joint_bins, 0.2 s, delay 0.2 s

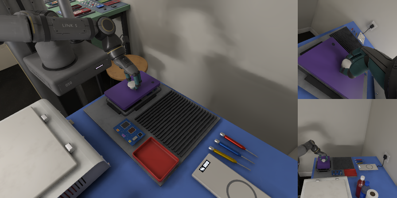R joints 60 68 90 140 -114 72 93, 412 103 62, 0 0 -100, 100 -6 0, 19, tips 13 22 103, 18 54 104, 3 54 103. Torso joints 471. Base. Camera 807 -229 501, -48 51 -71, 75 67 -3

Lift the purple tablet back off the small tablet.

128 128 128 128 128 128 128 12 128 128 128 128 128 128 128 128 128 128 128 128 128
